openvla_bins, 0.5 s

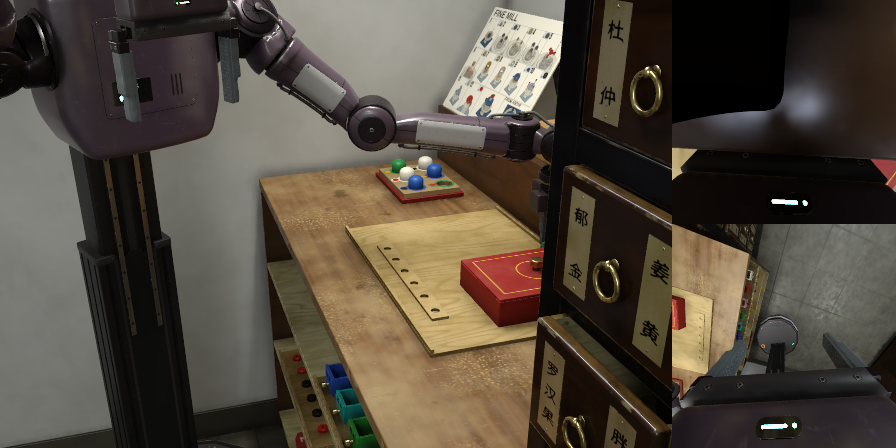R -170 -138 803, 3 92 39, -79 26 -56, 110. L 431 39 1437, 4 92 39, 24 37 -90, 37. Base. Camera 1521, -4 -92 -39

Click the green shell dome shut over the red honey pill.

128 128 128 128 128 128 255 127 123 126 128 128 128 122 128 128 128
